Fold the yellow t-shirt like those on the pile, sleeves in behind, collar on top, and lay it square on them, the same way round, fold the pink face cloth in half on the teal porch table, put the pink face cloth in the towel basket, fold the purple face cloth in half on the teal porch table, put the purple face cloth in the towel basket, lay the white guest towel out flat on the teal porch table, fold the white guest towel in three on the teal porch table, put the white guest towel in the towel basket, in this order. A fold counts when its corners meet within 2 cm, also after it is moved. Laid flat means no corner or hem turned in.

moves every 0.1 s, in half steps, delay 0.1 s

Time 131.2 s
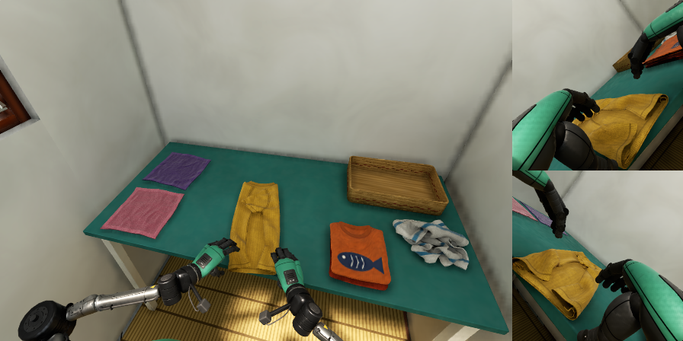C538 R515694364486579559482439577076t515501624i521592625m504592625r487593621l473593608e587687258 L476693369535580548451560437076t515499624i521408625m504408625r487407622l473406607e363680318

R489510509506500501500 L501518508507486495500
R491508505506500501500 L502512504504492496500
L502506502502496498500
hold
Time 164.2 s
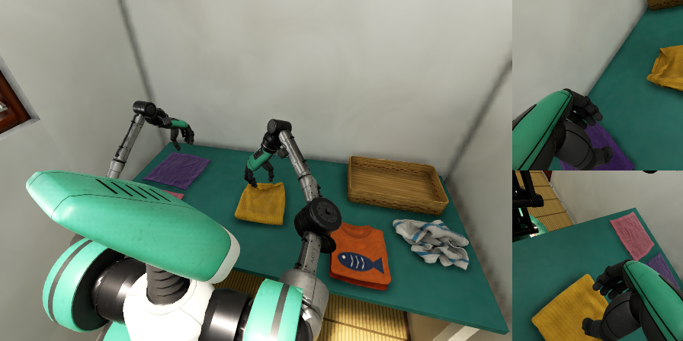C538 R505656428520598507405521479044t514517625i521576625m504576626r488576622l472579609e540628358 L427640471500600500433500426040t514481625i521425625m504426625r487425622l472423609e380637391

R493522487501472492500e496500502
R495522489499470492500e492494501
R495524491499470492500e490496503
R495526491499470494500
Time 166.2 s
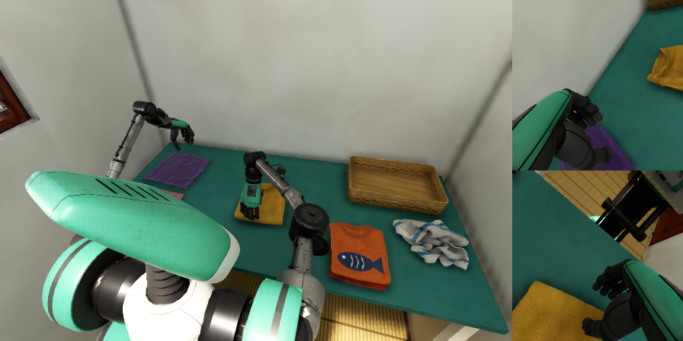C538 R500688423506595530479531407044t514517625i521576625m504576626r488576622l472579609e536637359 L426640471500600500433500426040t514481625i521425625m504426625r487425622l472423609e380637391

R498512500500488500500
R498506500
R500502500500498500500
hold
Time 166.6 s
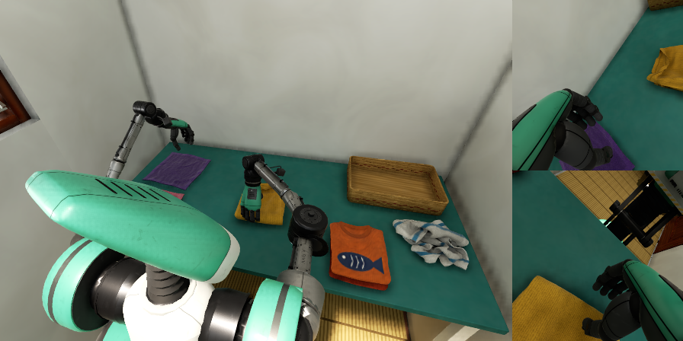C538 R500690423505595530484531406044t514517625i521576625m504576626r488576622l472579609e535637360 L426640471500600500433500426040t514481625i521425625m504426625r487425622l472423609e380637391

hold
Ri500501500r500501500l500501500
R500502500
R500506502
R500508504498500500500
R500510504
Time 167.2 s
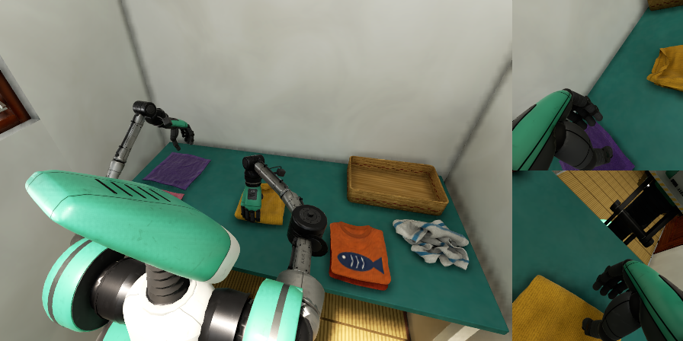C538 R500691424505595530484530406045t514517625i521577625m504576626r488577622l472579609e534638360 L427640471500600500433500426040t514481625i521425625m504426625r487425622l472423609e380637391

R500510504498500500500
R502510504498502500500
R500510502
R500510502498500500500
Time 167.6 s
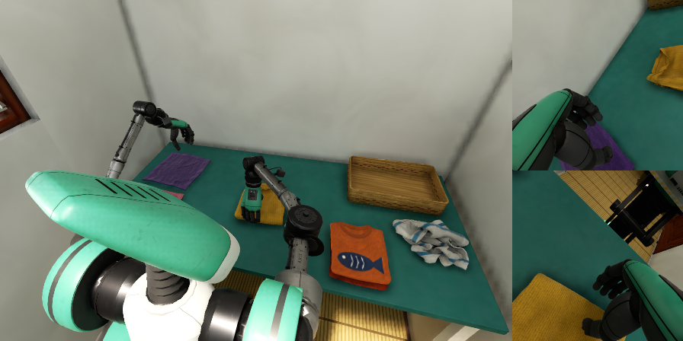C538 R500693424505596528484529406045t514517625i521577625m504576626r488577622l472579609e532639360 L427640471500600500433500426040t514481625i521425625m504426625r487425622l472423609e380637391

R502510504
R502510504498500502500
R500510504
R500510504498502500500
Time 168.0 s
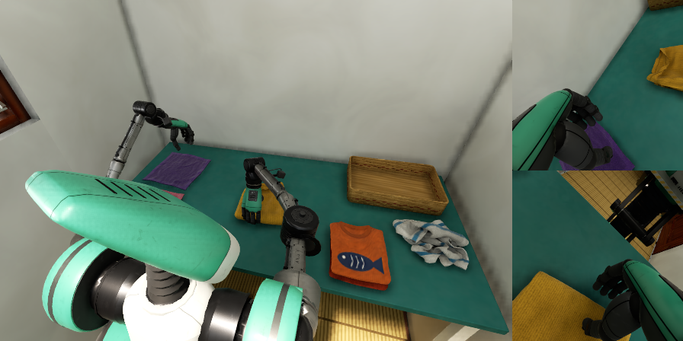C538 R500696425504596527483527405045t514517625i521577625m504576626r488577622l472579609e529640361 L427640471500600500433500426040t514481625i521425625m504426625r487425622l472423609e380637391

R500510502
R500510502498500500500
R500510502
R502510502498500500500
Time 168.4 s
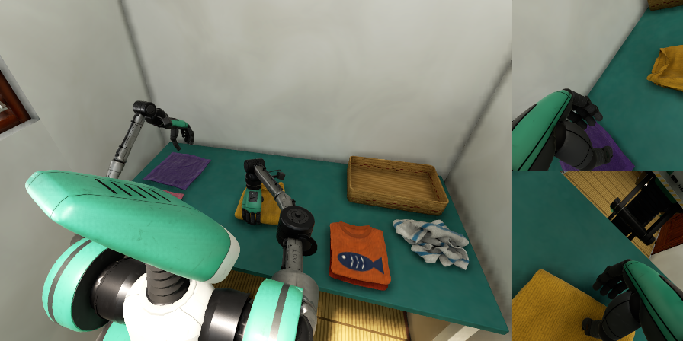C538 R500698426505597525483526405045t514517625i521577625m504576626r488577622l472579609e527640361 L426640471500600500433500426040t514481625i521425625m504426625r487425622l472423609e380637391

R502510502498500502500
R500510502496500502500
R500510502
R500510502498500500500
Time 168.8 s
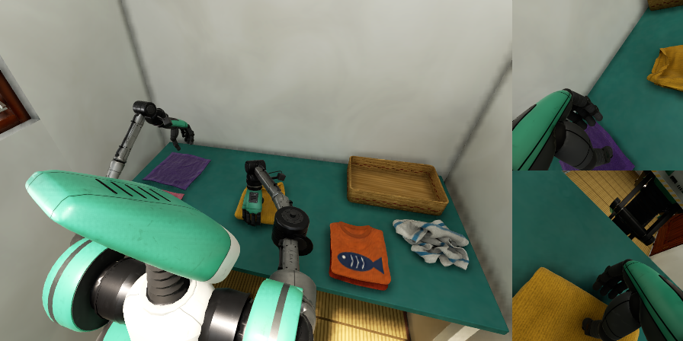C538 R500701426504597523483523404045t514517625i521577625m504576626r488577622l472579609e523641362 L427640471500600500433500426040t514481625i521425625m504426625r487425622l472423609e380637391

R502510502498500500500
R502510502498500500500
R500510500498500500500
R500508500498500500500
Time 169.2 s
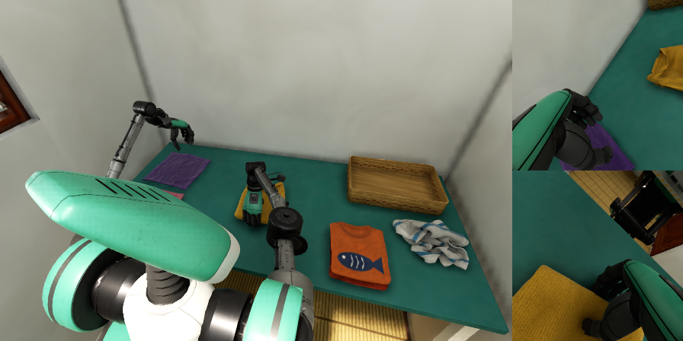C538 R501703426504598521483522404045t514517625i521577625m504576626r488577622l472579609e519642362 L427640471500600500433500426040t514481625i521425625m504426625r487425622l472423609e380637391

R500504500
hold
hold
R502502504498500502500t501502500m500499500r500496500l500496500
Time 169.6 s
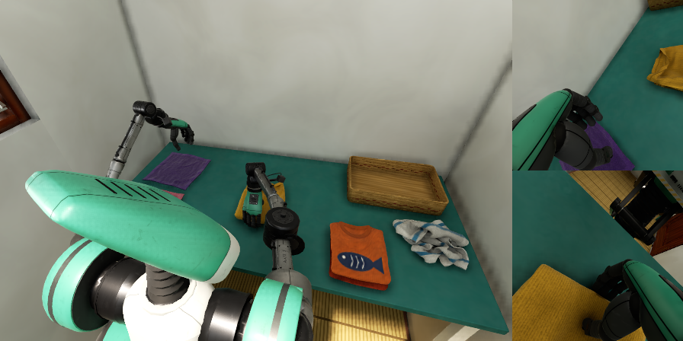C538 R501704426504598521483521404045t514517625i521577625m504576626r488577622l472579609e518642362 L426640471500600500433500426040t514481625i521425625m504426625r487425622l472423609e380637391

R501502506t501508499i500497500m500498499r500494500l500494500
Rt500503500i500498500m500497500r500498500l500499500
R500500500500502500500t500504500i500498500m500498500r500497500l500497500
Rt501516496i500491498m500495499r500497500l500496500
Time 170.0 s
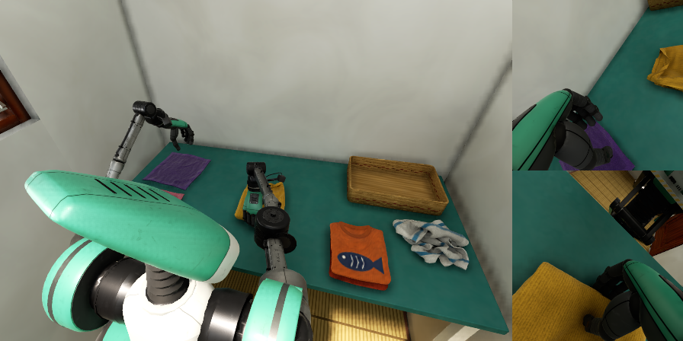C538 R501704427503598520482520404037t515523624i521574625m504574625r488572622l472575609e511641362 L426640471500600500433500426040t514481625i521425625m504426625r487425622l472423609e380637391

R502500498t503531489i499483496m501491497r500496500e476498502
R502498498498500500500t504538483i499478494m501488496r500496500l500496500e484498501
R499500494t503527487m500489497r500496500l500496500e510500501
R501500494498500500500t502513495i500489497m500493499r500495500l501495500e518502502
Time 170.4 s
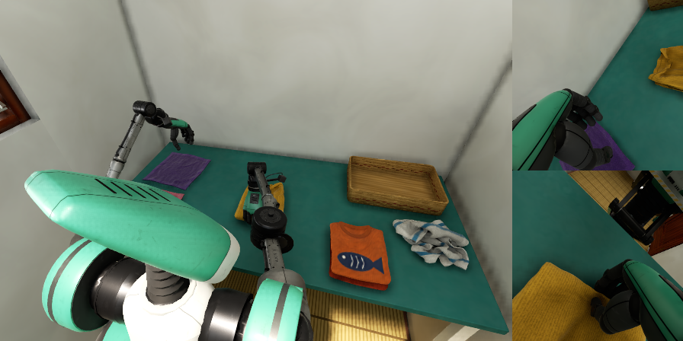C538 R501705427504598519482519403000t517549616i520562623m504562622r488568622l472570609e510641362 L426640471500600500433500426040t514481625i521425625m504426625r487425622l472423609e380637391

R501498494498500502500t501509497r500495500l501495500e508500503
R501502494t501506498i500489497m500496500r500495500l500495500e506504503
R498502496498500500500t500504500i500490498r500495500l500496500e504502500
Rt500503500m500497500l500497500e498502500
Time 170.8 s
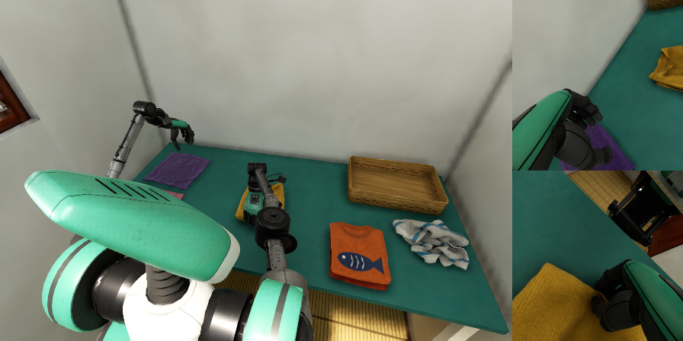C538 R501705426503598517482517403000t517549618i521562624m504561623r488562622l472563609e512641362 L427640471500600500433500426040t514481625i521425625m504426625r487425622l472423609e380637391

R498500498t500507498i500489497m500496500r500497500l500497500
R498500496i499488496m500495499r500497500l500497500
R501502494t501511495i499486495m500494498
R501502494t502521488i499480492m501491496l500498500
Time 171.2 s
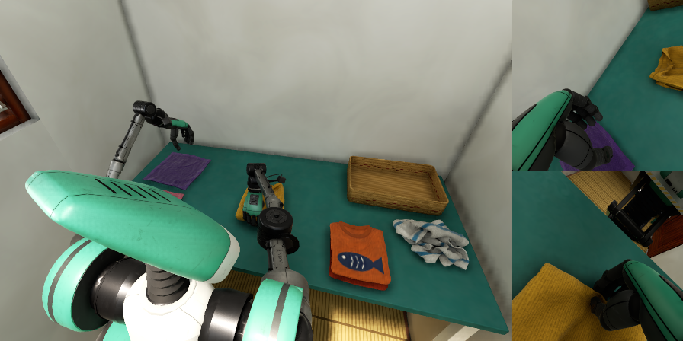C538 R501705425503599517482517403000t517549619i521562625m504559624r488558622l472560609e515642362 L426640471500600500433500426040t514481625i521425625m504426625r487425622l472423609e380637391

R499500494t503522487i499479491m501491496r500499500
Ri499478491
Rt503522487m500491497r500498500l500499500
Ri499477491
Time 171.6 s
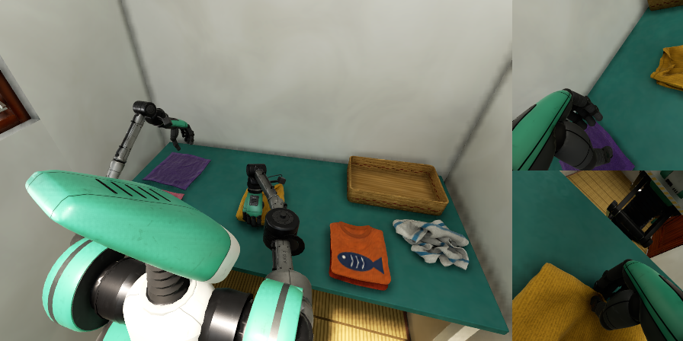C538 R501705424503598517482517403000t519550618i523562625m504557623r488557622l472559609e518643362 L427640471500600500433500426040t514481625i521425625m504426625r487425622l472423609e380637391

Rt502523486l500498500
Rt501523486i496476491m501492497r500498500l500498500
Rt501524486l500498500
Ri494476490m500492496r500498500l500498500
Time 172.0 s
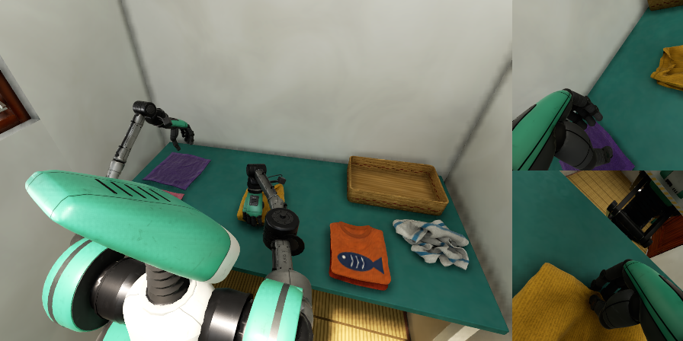C538 R500705424503599517482517403000t520550619i527561626m505554624r488554622l472556609e517643362 L426640471500600500433500426040t514481625i521425625m504426625r487425622l472423609e380637391

Rt501525485i493476490m500491496r500498499
Rl500498500
Rt500525484
Rm501491496r500499500
hold
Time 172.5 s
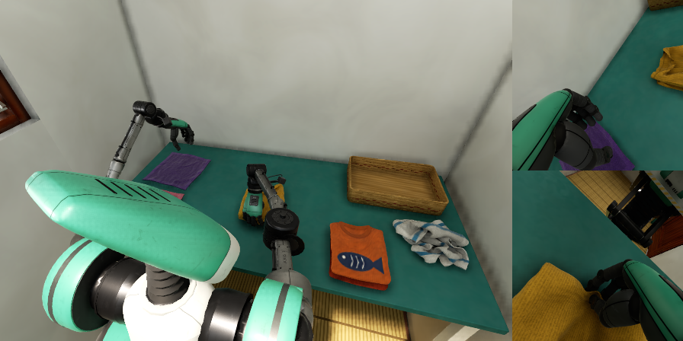C538 R500705424503599517482517403000t520551619i532559625m504554624r488552621l472554609e517643362 L427640471500600500433500426040t514481625i521425625m504426625r487425622l472423609e380637391

R500500500
R500502500t501525484r500499500
hold
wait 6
R500492502504500500500
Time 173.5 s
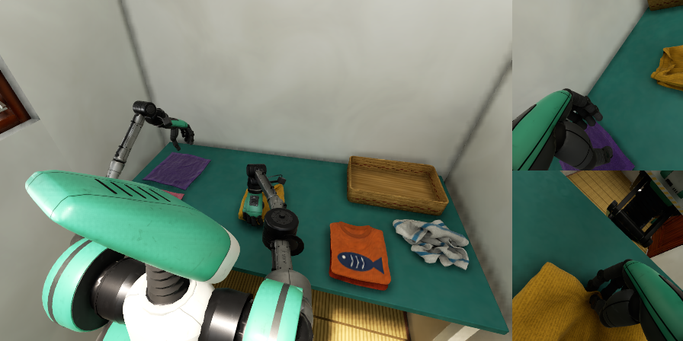C538 R500705424503599517482517403000t520551619i532559625m504554624r488551621l472554609e517643362 L426640471500600500433500426040t514481625i521425625m504426625r487425622l472423609e380637391

R500484502508498499500
R502474504510498497500
R502464504514500497500l500499500
R501456506516500497500e549476494
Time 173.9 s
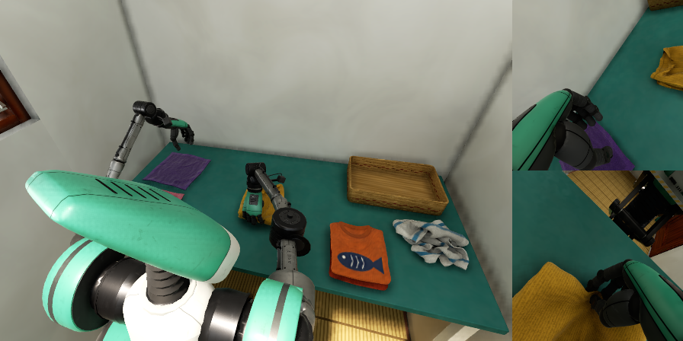C538 R501701426504597523483523404000t519551619i532559625m504554624r488551621l472554609e526641361 L427640471500600500433500426040t514481625i521425625m504426625r487425622l472423609e380637391

R501450508516500497500
R503448510514500497500
R505446512510500497500
R505446512508500499500
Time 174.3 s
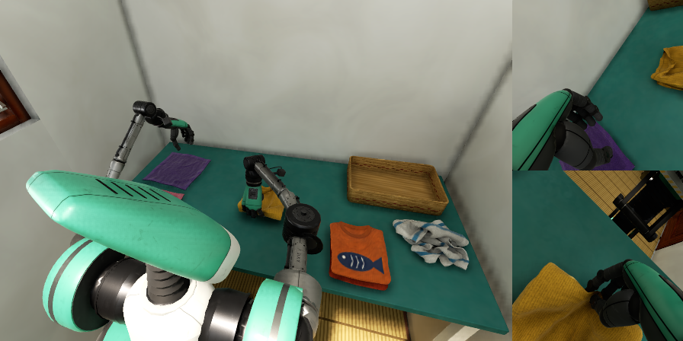C538 R501690428506594534483535408000t519551619i532559625m504554624r488551621l472553609e532635361 L427640471500600500433500426040t514481625i521425625m504426625r487425622l472423609e380637391

R505448514508500499500
R505448514508500499500
R503446512506500499500
R503446508506500499500
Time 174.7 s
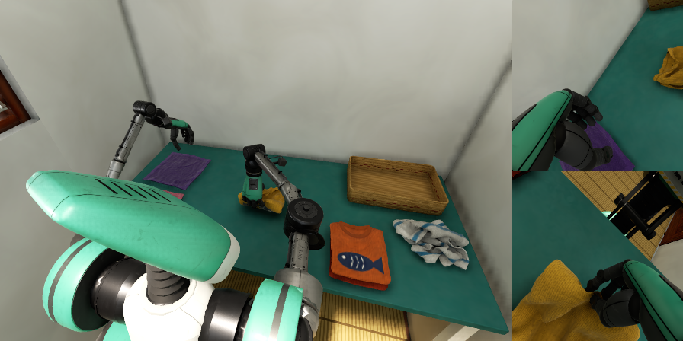C538 R502679432507592540484540410000t519551619i532559625m504554624r488551621l472553609e531630361 L427640471500600500433500426040t514481625i521425625m504426625r487425622l472423609e380637391

R503446506506500499500
R502446502504504498500
R500444500500508500500
R502444498498512500500e486466499
